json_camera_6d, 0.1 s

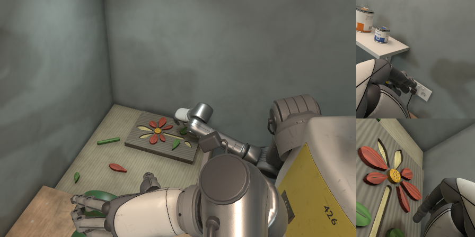R 24 37 1354, 11 47 88, -83 -45 34, 26, tips 14 21 134, 17 80 136, 6 46 79, -11 44 71. L -104 118 459, -48 -6 88, 84 -32 43, 104, tips 9 10 133, 25 -112 135, 6 -113 135, -11 -113 131. Camera 1039, 9 -72 -69
{"right": {"position": [0.024, 0.037, 1.354], "rotation": [-0.554, 0.761, -0.337, -0.825, -0.450, 0.341], "gripper": 0.026, "thumb": [0.014, 0.021, 0.134], "index": [0.017, 0.080, 0.136], "middle": [0.006, 0.046, 0.079], "ring": [-0.011, 0.044, 0.071]}, "left": {"position": [-0.104, 0.118, 0.459], "rotation": [-0.256, -0.945, -0.204, 0.841, -0.321, 0.435], "gripper": 0.104, "thumb": [0.009, 0.010, 0.133], "index": [0.025, -0.112, 0.135], "middle": [0.006, -0.113, 0.135], "ring": [-0.011, -0.113, 0.131]}}

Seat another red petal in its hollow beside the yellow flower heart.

{"right": {"position": [0.014, 0.049, 1.329], "rotation": [-0.399, 0.804, -0.441, -0.917, -0.334, 0.219], "gripper": 0.026, "thumb": [0.014, 0.021, 0.134], "index": [0.017, 0.080, 0.136], "middle": [0.006, 0.047, 0.080], "ring": [-0.011, 0.043, 0.070]}, "left": {"position": [-0.104, 0.118, 0.459], "rotation": [-0.254, -0.945, -0.204, 0.841, -0.321, 0.435], "gripper": 0.104, "thumb": [0.009, 0.010, 0.133], "index": [0.025, -0.112, 0.135], "middle": [0.006, -0.113, 0.135], "ring": [-0.011, -0.113, 0.131]}}
